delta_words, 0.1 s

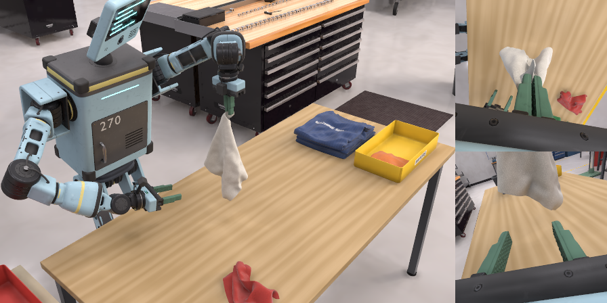R -216 971 1364, 82 18 54, 55 1 -84, 60. L -10 712 1487, 1 100 0, 74 -1 -67, 2. Base. Camera 1138, -1 51 86, 100 2 0

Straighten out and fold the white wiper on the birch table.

R right 0 L right 0 close 2 B500500500
